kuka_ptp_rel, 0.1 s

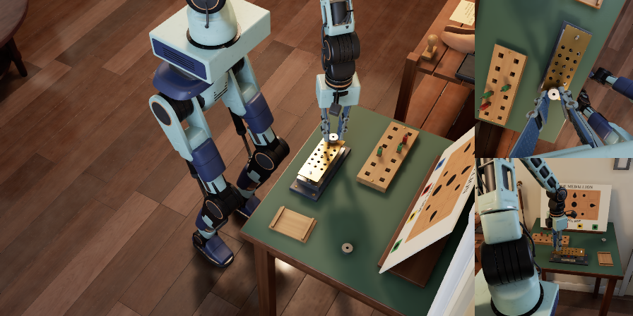R joints -31 37 -39 122 43 35 8, 432 -10 76, 0 1 -100, -73 -69 0, 23. Torso joints 397. Base. Camera 919 -888 1163, -45 47 -76, 77 63 -6

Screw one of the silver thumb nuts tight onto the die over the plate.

GRIP(13.5)
